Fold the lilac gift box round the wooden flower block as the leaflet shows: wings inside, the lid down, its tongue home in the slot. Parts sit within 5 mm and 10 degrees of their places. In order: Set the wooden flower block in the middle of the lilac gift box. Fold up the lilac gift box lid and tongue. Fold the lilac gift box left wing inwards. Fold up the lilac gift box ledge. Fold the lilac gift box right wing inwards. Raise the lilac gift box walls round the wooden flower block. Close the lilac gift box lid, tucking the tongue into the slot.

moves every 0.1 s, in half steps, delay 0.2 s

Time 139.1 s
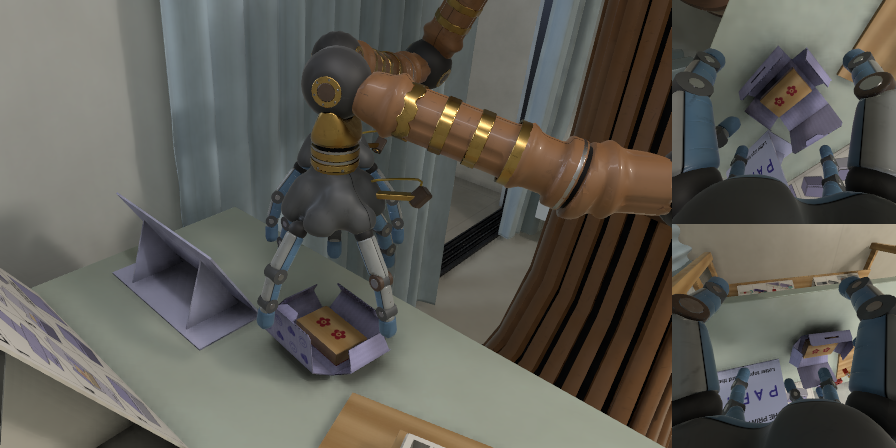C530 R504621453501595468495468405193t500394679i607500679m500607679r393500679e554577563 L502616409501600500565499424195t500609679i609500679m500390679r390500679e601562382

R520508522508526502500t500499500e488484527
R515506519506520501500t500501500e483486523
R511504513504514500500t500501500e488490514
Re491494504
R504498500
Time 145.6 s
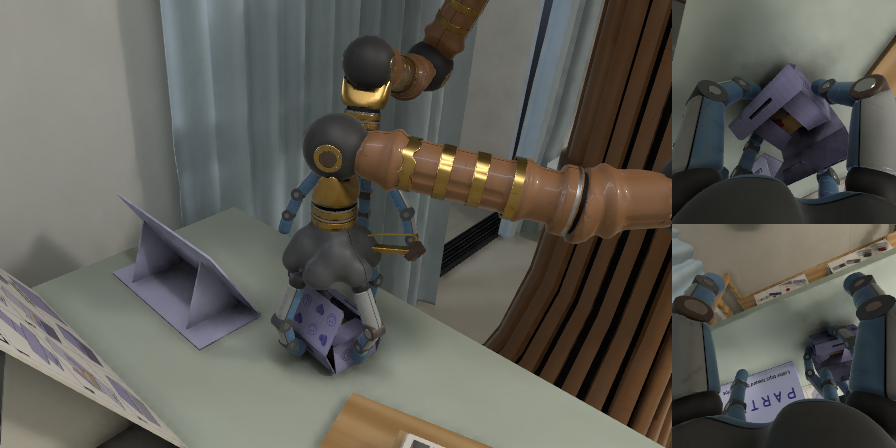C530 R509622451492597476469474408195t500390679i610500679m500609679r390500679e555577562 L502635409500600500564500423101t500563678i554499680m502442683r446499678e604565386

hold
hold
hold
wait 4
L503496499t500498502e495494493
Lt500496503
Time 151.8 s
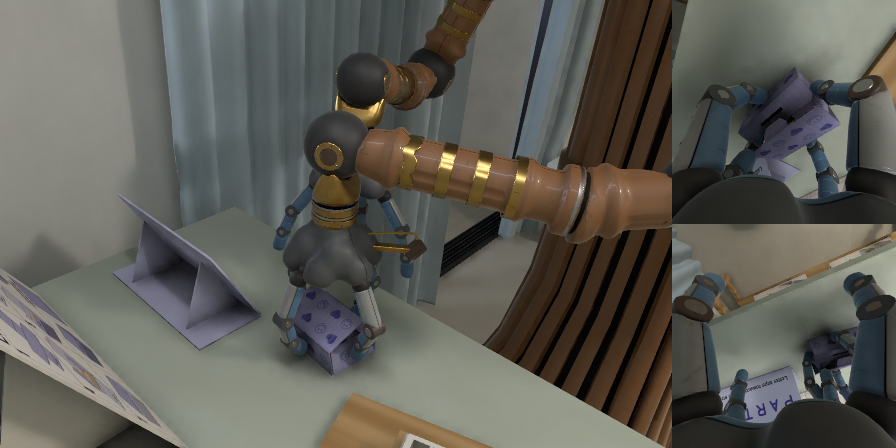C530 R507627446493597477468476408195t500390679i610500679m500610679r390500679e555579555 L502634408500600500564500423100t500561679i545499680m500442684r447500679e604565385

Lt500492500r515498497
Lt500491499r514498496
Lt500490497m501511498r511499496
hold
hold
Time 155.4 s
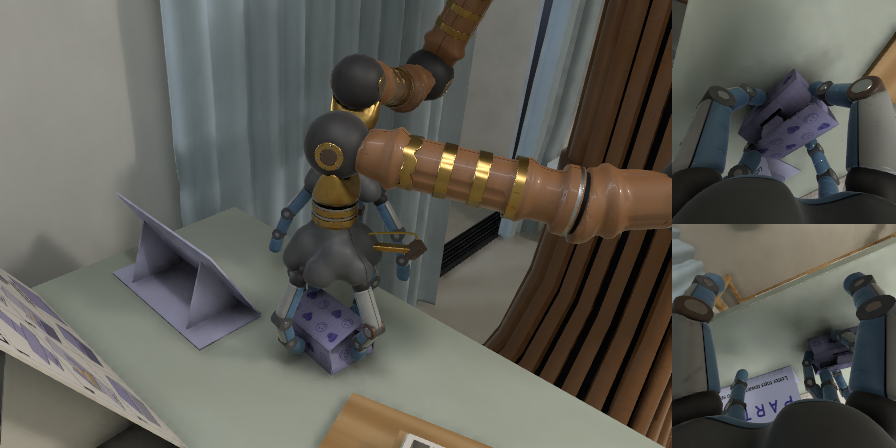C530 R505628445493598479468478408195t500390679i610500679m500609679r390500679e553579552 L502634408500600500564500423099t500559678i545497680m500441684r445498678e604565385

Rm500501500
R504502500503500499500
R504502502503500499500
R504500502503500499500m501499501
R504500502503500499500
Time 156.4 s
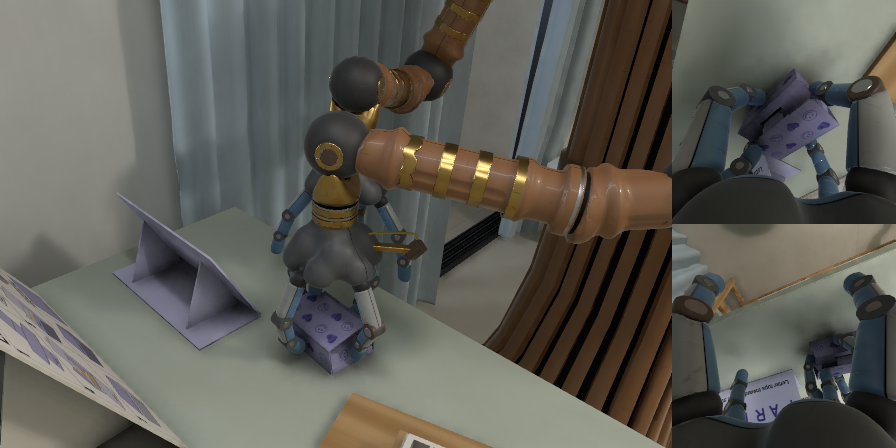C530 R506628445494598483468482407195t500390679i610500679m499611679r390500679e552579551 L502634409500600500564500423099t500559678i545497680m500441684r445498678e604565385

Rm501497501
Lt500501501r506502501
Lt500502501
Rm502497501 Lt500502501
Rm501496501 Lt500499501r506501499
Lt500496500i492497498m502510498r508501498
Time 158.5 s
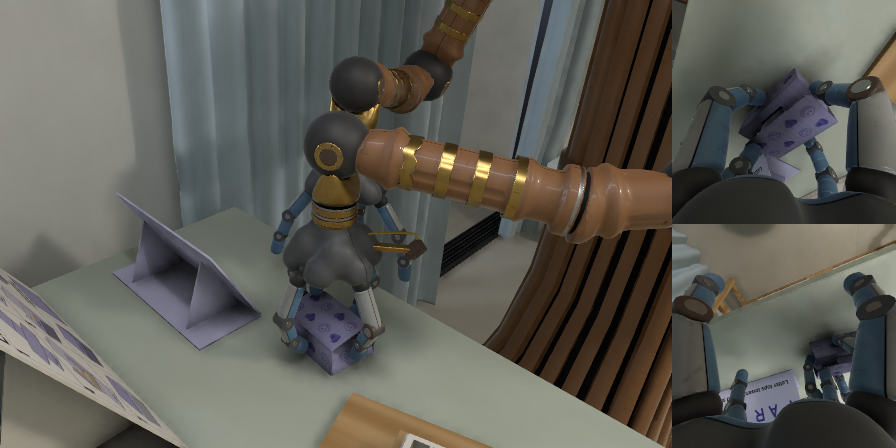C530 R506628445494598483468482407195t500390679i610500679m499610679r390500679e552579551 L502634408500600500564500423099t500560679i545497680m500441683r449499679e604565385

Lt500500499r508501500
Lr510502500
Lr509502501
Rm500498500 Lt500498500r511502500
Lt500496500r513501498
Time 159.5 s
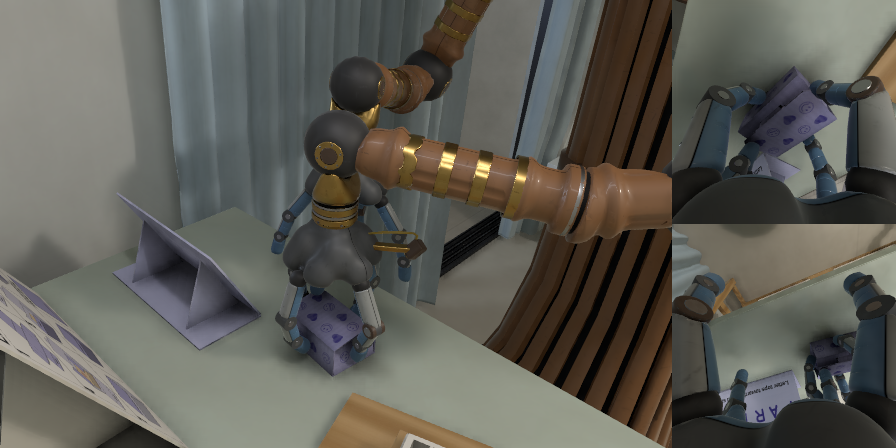C530 R506629445495598483468482407195t500390679i610500679m500608679r390500679e552579551 L502634408500600500564500423099t500560679i546498681m502442683r453500681e604565385

Lt500498498r512501496
Lt500497497r516500495
Lt500508498m500493500r517500495
Rm500501499 Lt500514499m500488500
Lt500518501m500485500r517499495
Lt500505502m500493500r517498495
Lt500496501m500502500r517498494
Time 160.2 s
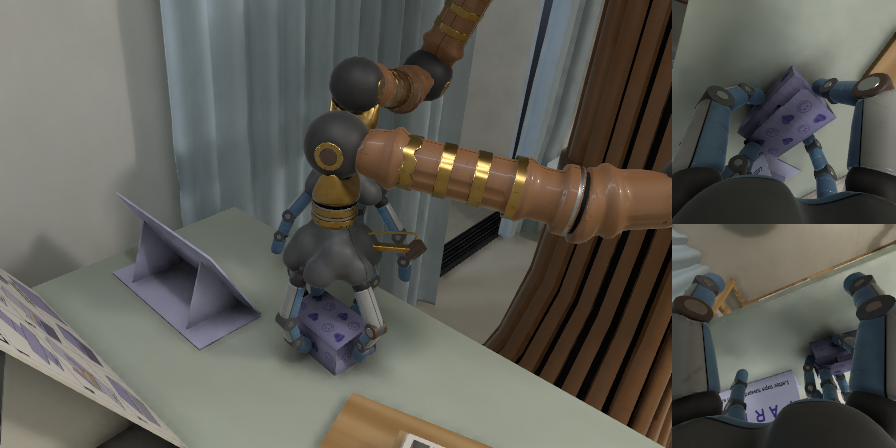C530 R506629445495598483468482407195t500390679i610500679m500609679r390500679e552579551 L502634409500600500564500423110t500568677i547496681m501438683r454501680e604565385

Lt500492501m500507500r517498494
hold
hold
hold
hold
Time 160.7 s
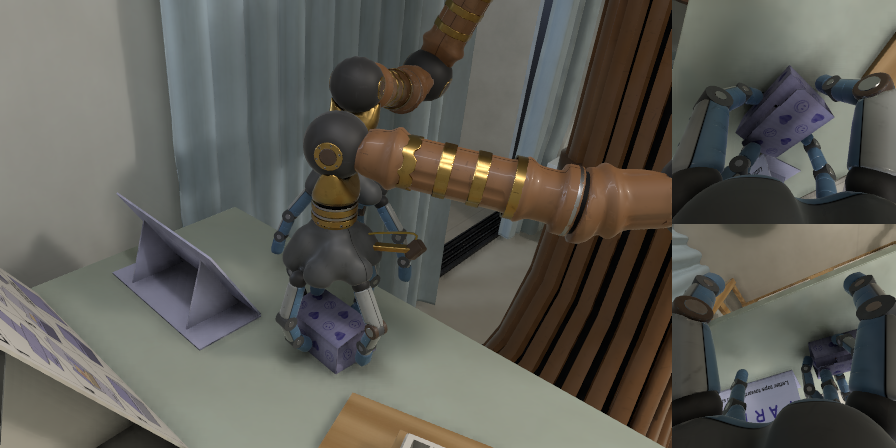C530 R506629445495598483468482407195t500390679i610500679m500610679r390500679e552579551 L502634409500600500564500423115t500570679i549494681m501435683r456499679e604565385

R504498502 Li491500498r501500500
hold
R504500502502500501500
Li493500498r505500498
hold
Rm500499501
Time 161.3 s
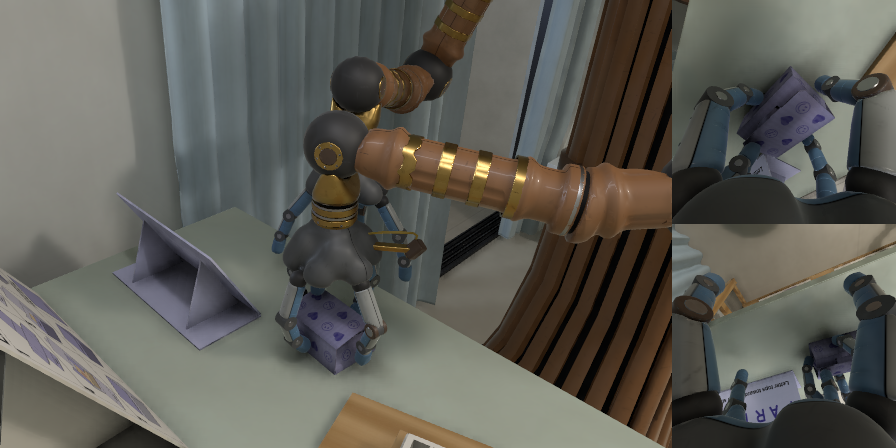C530 R506629446494598483468483407195t500390679i610500679m500611678r390500679e552579551 L502634409500600500564500423113t500569679i548494681m501436683r453499680e604565385

hold
hold
Rm500498501
hold
R504500502
hold
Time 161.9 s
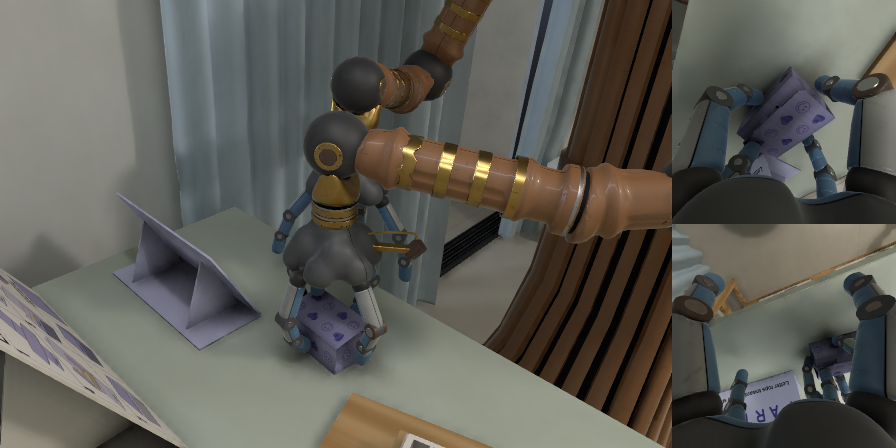C530 R506629446494598484468483407195t500390679i610500679m500611679r390500679e552579551 L502634409500600500564500423113t500569679i548494681m501436683r453499680e604565385

hold
hold
Rm499498500 Li504506499r495500500
hold
Li504506499r495500500
Li503505499m500502500r498500500
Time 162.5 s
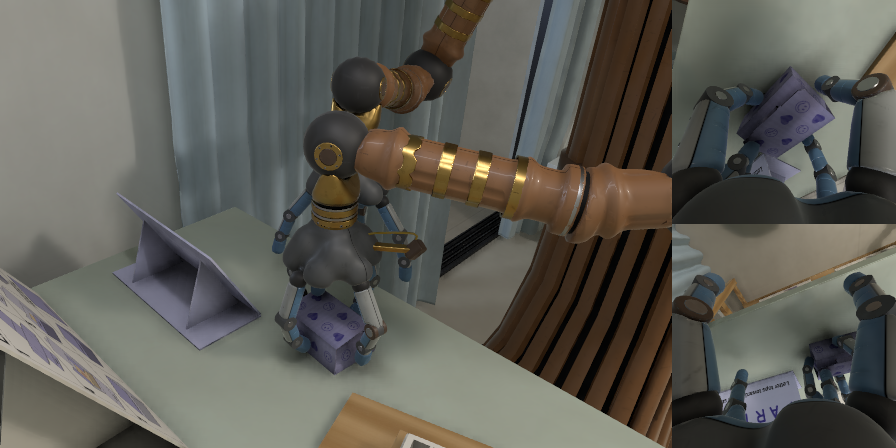C530 R506629446494598484468483407195t500390679i610500679m500610679r390500679e552579551 L502634409500600500564500423113t500569679i548494681m501436683r453499680e604565385

Li499501499m500503500r501500500
Rm500499500 Li498499499r502500500
Lm499504500
hold
Li499499500r501500500
Rm501499501
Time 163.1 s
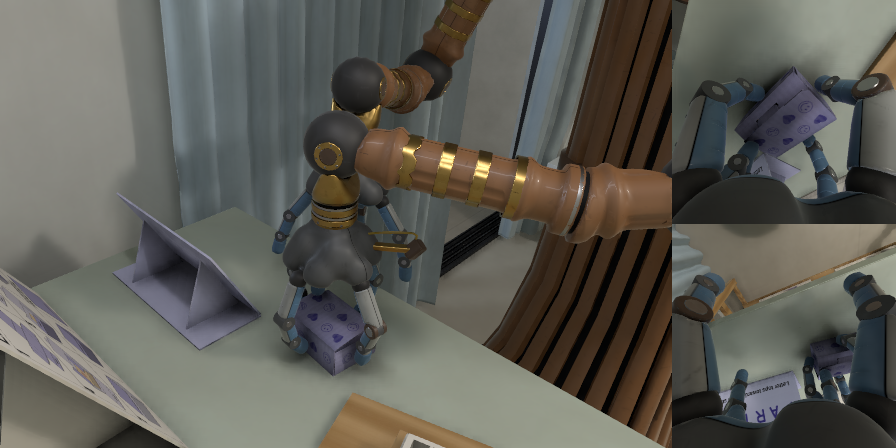C530 R506629446494598484468483407195t500390679i610500679m500609679r390500679e552579551 L502634409500600500564500423113t500569679i551501679m501437683r449499680e604565385

Lm501501500
hold
Lm501499499
Li499500500m501498499
Li498499500
Li497499500m501498500
Lm501500501
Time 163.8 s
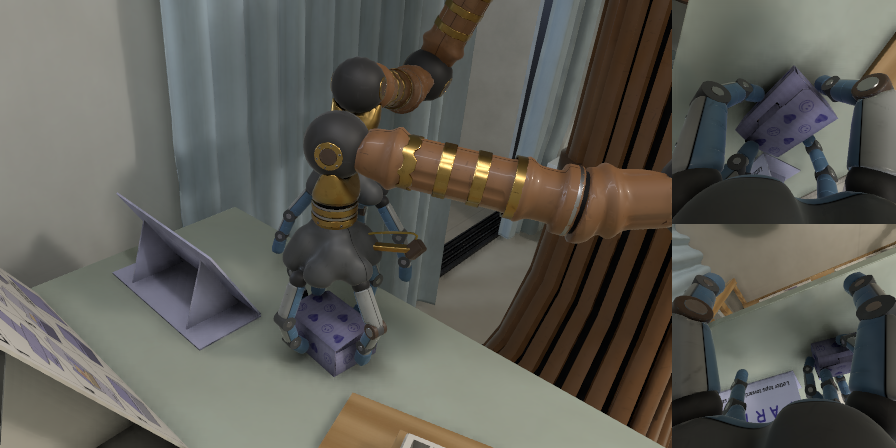C530 R506629446494598483468483407195t500390679i610500679m500609679r390500679e552579551 L502634409500600500564500423113t500569679i551500679m501437683r450499680e604565385

Li497499500m500501501
Lm499502501
Rm500499500 Li493500499m499504500r506501499
Rm500500501 Li489500499m498506500r511501498
Rm500500501 Li487500498m498507499r515502496
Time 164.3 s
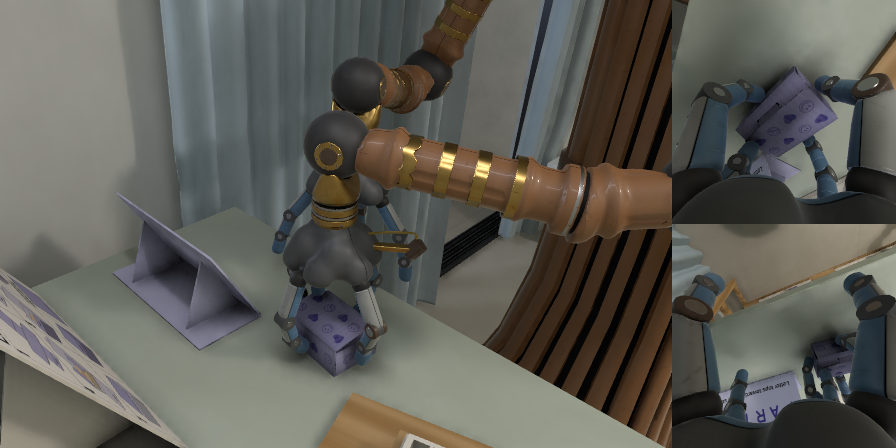C530 R506629446494598483468482407195t500390679i610500679m500609679r390500679e552579551 L502634409500600500564500423114t500569679i549500679m502435683r450499680e604565385

Rm500500501 Li487500498m498507499r516501496
Rm500499500 Li486500496m499506498r517500495
Lt500499499i485499495r517498494
Rm500499499 Lt500498499i486499495m500504498r517497494
hold
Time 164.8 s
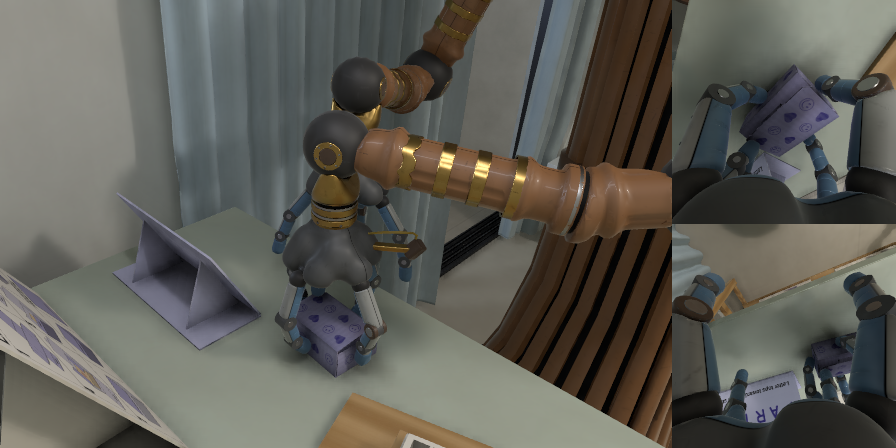C530 R506629446494598483468483407195t500390679i610500679m500610679r390500679e552579551 L502634409500600500564500423112t500569679i546501680m501438683r453502680e604565385

hold
hold
R504500500503502499500
hold
R504502500504500497500
R504502500m500500501
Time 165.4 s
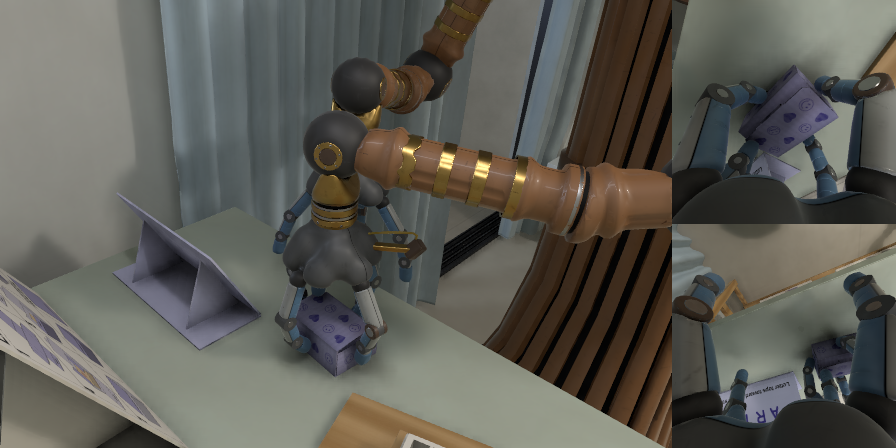C530 R506629446495599484468483407195t500390679i610500679m500610678r390500679e552579551 L502634409500600500564500423112t500569678i546500679m501437682r453501679e604565385

R505504498504500500500
R505504498504500500500
R505504498505500498500
R504506500506500497500
R504506500508498498500
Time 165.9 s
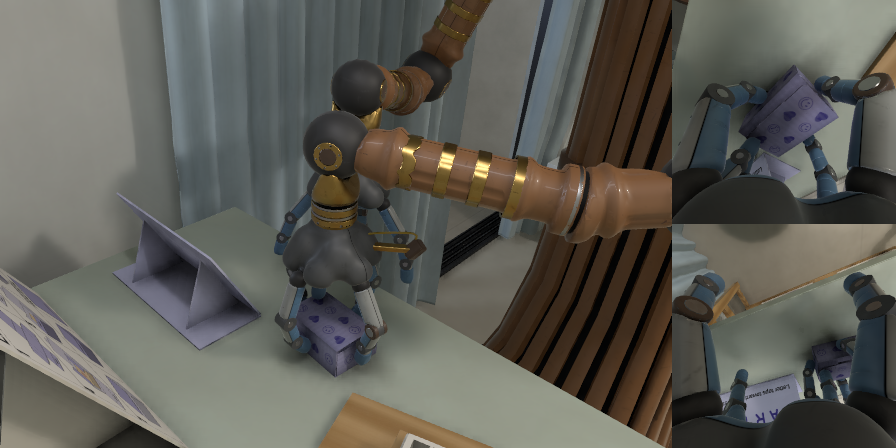C530 R507630446495599487467486407195t500390679i610500679m499610679r390500679e552579549 L502634409500600500564500423112t500569678i546500679m501437682r453500679e604565385

R504508500508498498500m502498501
R504512500511500497500
R504512500m503497501
Lt500500501i498500499m501498502r505499499
Rm503496501 Li497499498m501500502r507499498
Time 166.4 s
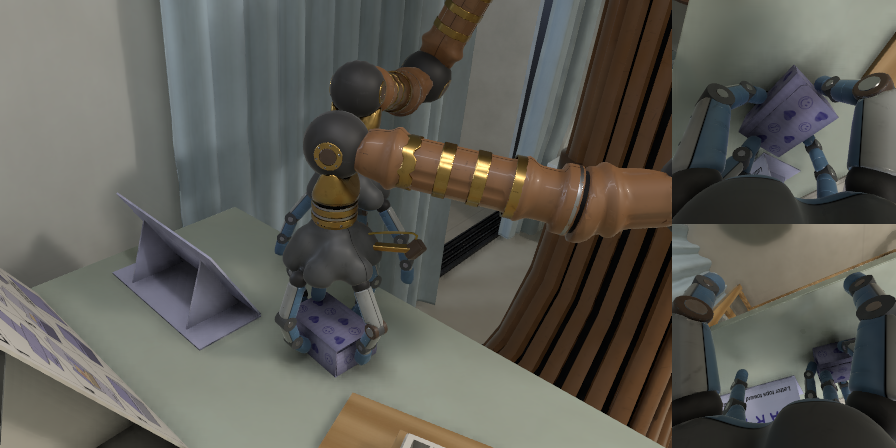C530 R507630446496599489467488406195t500390679i610500679m499612678r390500679e551579548 L502634408500600500564500423110t500568678i546500679m501439681r453500679e604565385

Lt500501502i495499498r509498497
Rm503495502 Lt500500501i493499497m500500501r512498496
Li491499498m500499501r515497496
R504504500505498498500 Lt500499499i489499497m499498500r516497495
R504500500501498498500m503494503
R504498502497498501500
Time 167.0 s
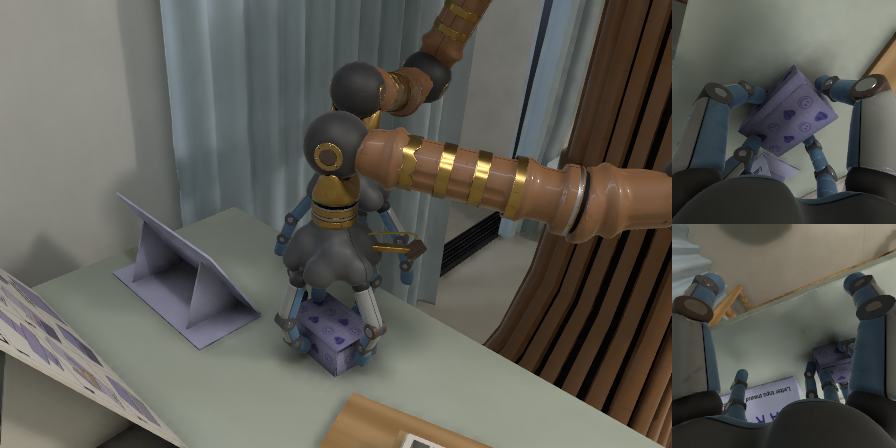C530 R507630446496599489467488406195t500390679i610500679m499612678r390500679e551579547 L502634408500600500564500423112t500569680i547500679m502437684r453500679e604565385

R504494505495498502500 Li496500500m500501500r503501500
R506488510491498504500 Li494501499m500501499r504502499
R507482517488498505500m499501499 Li491501499r505504499
R507480524488500505500m498503499e518496542 Li489501498r508504497
R507480529490500501500e517494541 Li487500497r510504496
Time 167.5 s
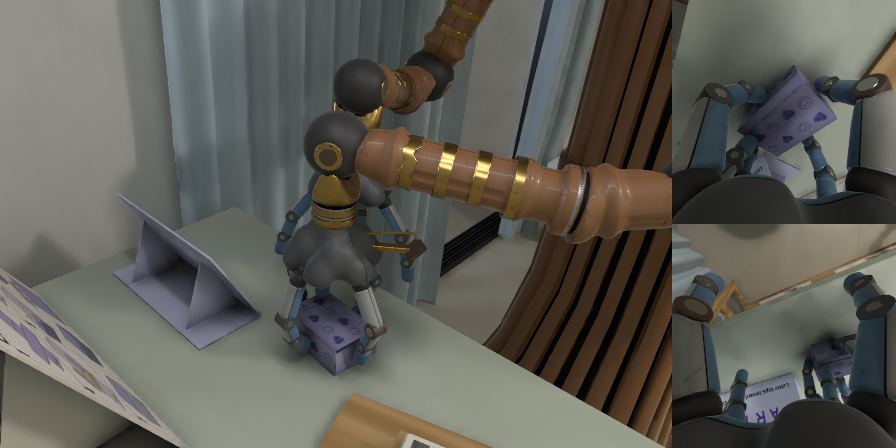C530 R507629446494598483468482407195t500390679i610500679m502606681r390500679e554579552 L502634409500600500564500423113t500568679i548500680m501436684r453499680e604565385

R507486520m499503499 Li485499496r513502496
R503494506498500499500
R503500499500500500500
hold
hold
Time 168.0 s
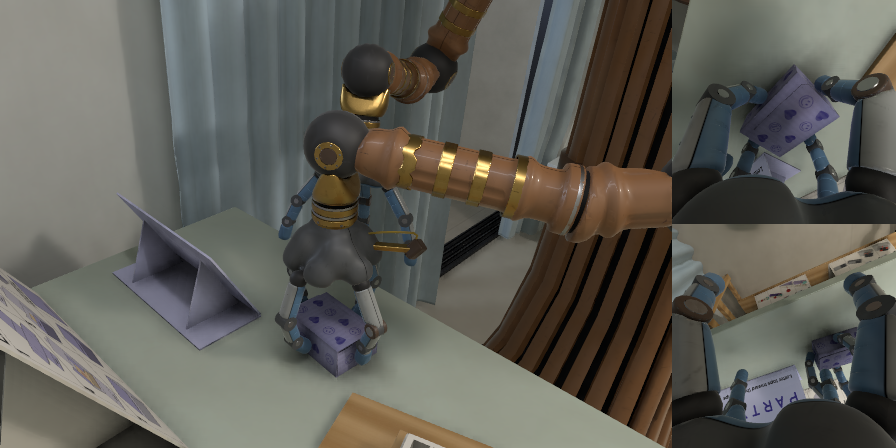C530 R508625451492597475468474409195t500390679i610500679m500609679r390500679e557578561 L502634409500600500564500423113t500569679i545500680m501437683r452502679e604565385

Lt500515500i512500500m499492497r488500500
Lt500527497i514500501m499489498r485500501
Lt500524498i515500502m499488498r484500502
Lt500511500i514500501m500486499r485499501
Lt500499501i512500499m500488498r488498499
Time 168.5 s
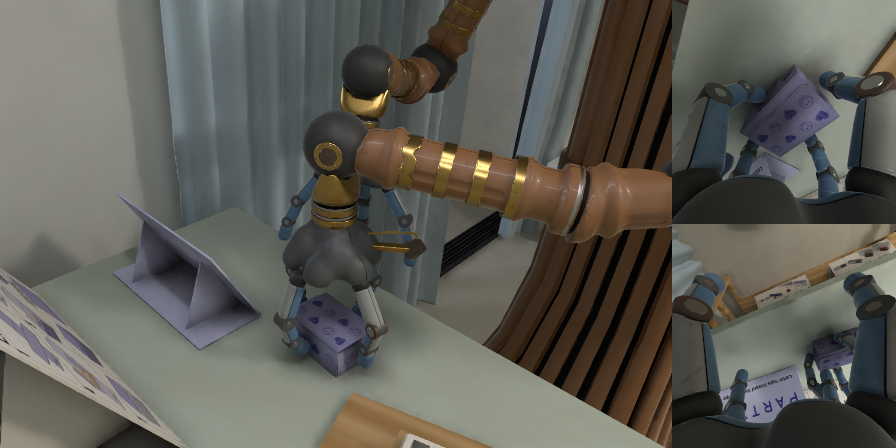C530 R508625451492597476468474409195t500390679i610500679m500610679r390500679e557578561 L502634409500600500564500423131t500582679i552500680m500432681r445503680e604565385

Lt500496501i510500498
Lt500496500i508500498m500495499
hold
Lr500499499
hold
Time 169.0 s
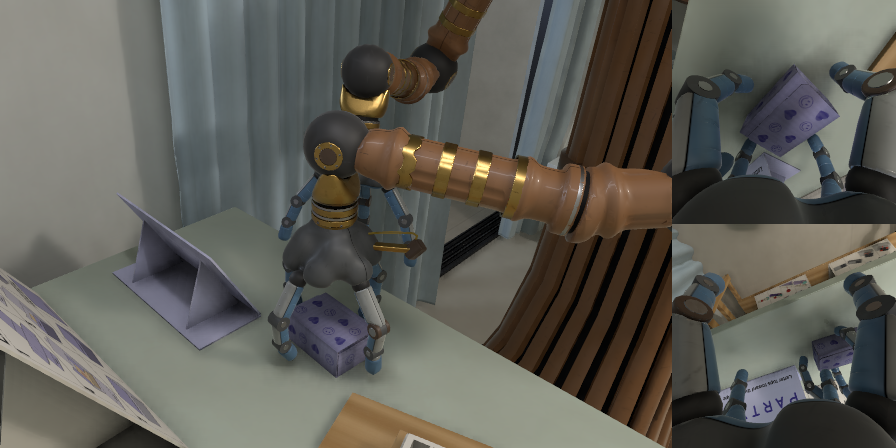C530 R508625451492597476468474409195t500390679i610500679m500610679r390500679e557578561 L502634409500600500564500423155t500591679i569500679m500416679r428501680e604565385

hold
R504490514 L503484499
R506480531 L504466497
R510470549e476470557 L506446494
R512464559e466460572 L510432490
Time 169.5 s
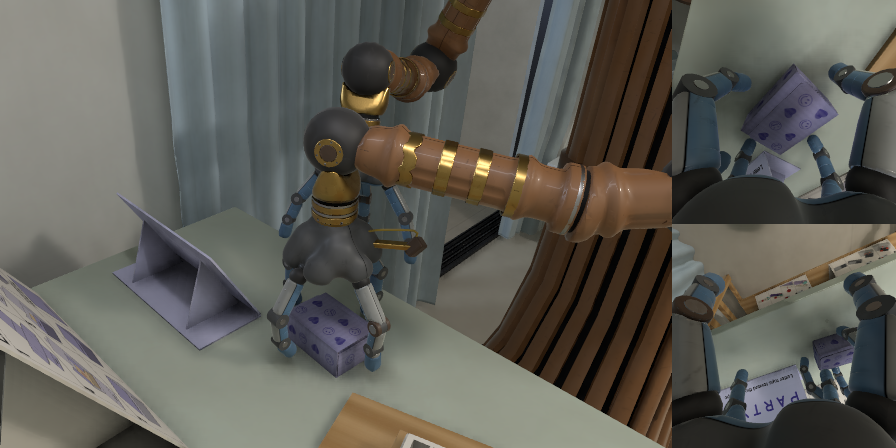C530 R509624453492597476468474409195t500390679i610500679m500610679r390500679e557578563 L502632408500600500564500423155t500590678i572500679m500415679r428500679e604565385

R510466553e468458564 L521420477
R509476539e468460551 L531418467
R506486519e474474527 L533426459
L532438461
L528452469
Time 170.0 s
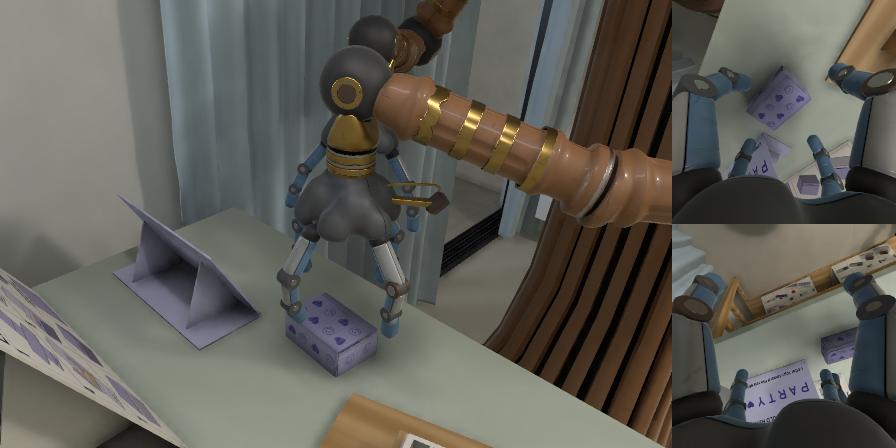C530 R511617466491597476468474409195t500390679i610500679m500610679r390500679e550568579 L507612403499600500564501423155t500590678i572500679m500415679r428500679e606564380

L520466479
L513482489
hold
hold
hold
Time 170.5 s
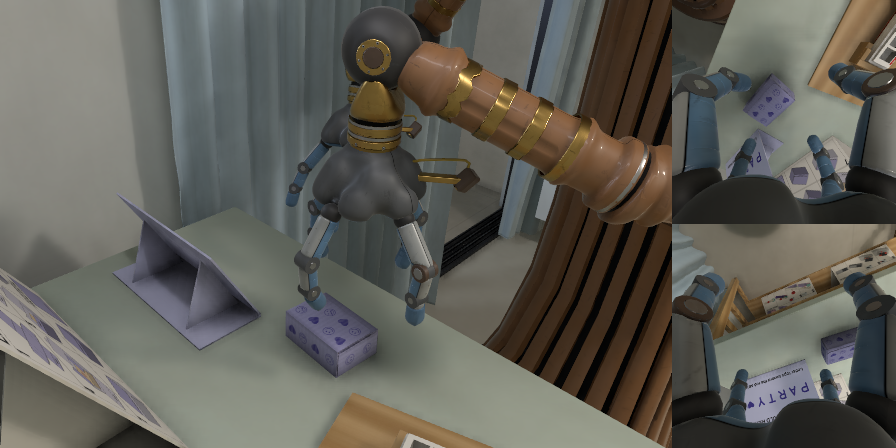C530 R511616466492597476468474409195t500390679i610500679m500610679r390500679e549567580 L511603397499600500564501423155t500590678i572500679m500415679r428500679e609563376

hold
L503498499
hold
hold
hold
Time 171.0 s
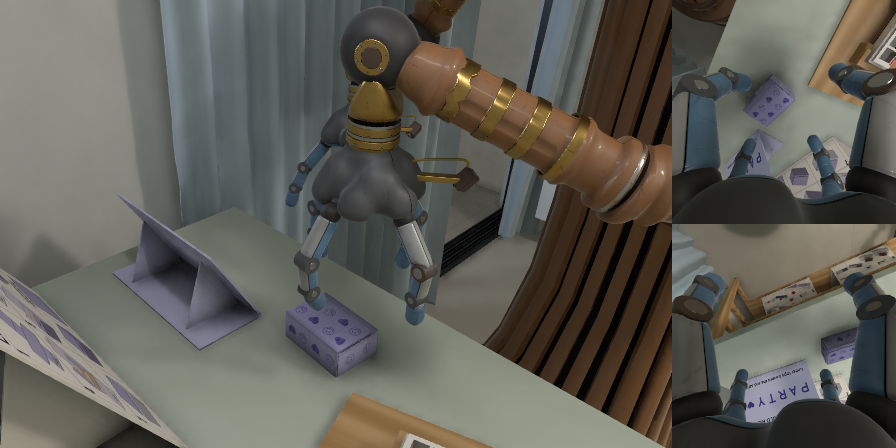C530 R511616466492597476468474409195t500390679i610500679m500610679r390500679e549567580 L512603397500600500564500423155t500590678i572500679m500415679r428500679e609563376

hold
hold
hold
hold
hold
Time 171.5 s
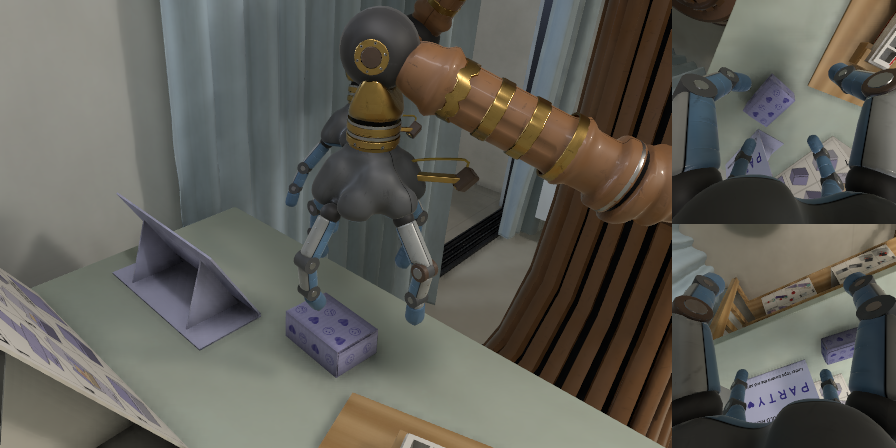C530 R511616466492597476468474409195t500390679i610500679m500610679r390500679e549567580 L511603397500600500564500423155t500590678i572500679m500415679r428500679e609563376

done
